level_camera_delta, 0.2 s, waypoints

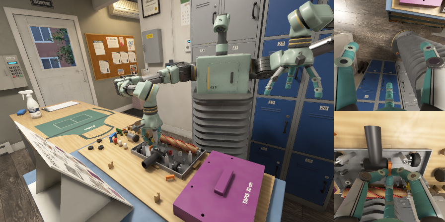R -86 368 602, -2 100 1, -36 -2 93, 5, tips 0 -10 146, 10 6 146, -9 5 146. L 450 158 569, 0 100 0, -100 0 4, 142, tips 0 82 147, 71 -41 147, -71 -41 147. Base. Camera 445, -2 34 94, 100 7 0

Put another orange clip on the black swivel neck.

R501506501501500500495t500507497i491493494m508496495 L500500500 B500500500
